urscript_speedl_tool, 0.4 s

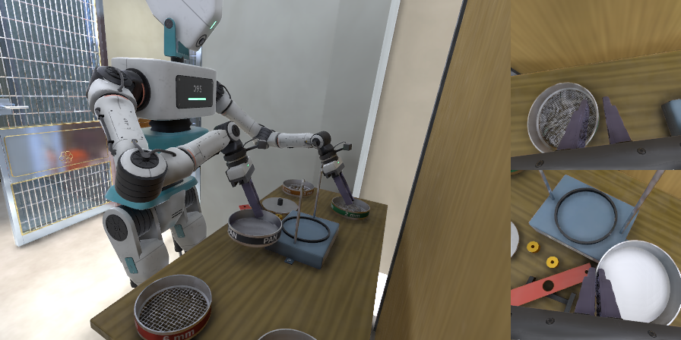R 38 361 722, 43 90 -6, -16 1 -99, 4. L 394 383 923, 49 83 -27, -49 0 -87, 26. Base. Camera 1224, 2 30 95, 100 -7 0

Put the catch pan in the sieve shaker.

speedl(in_tool([0.079, -0.202, 0.037, 0.18, 0.01, -0.36]), a=5) # right
rq_move(255) # right
speedl(in_tool([0.000, 0.000, 0.000, 0.00, 0.00, 0.00]), a=5) # left
rq_move(203) # left
set_base([0.000, 0.000, 0.000])
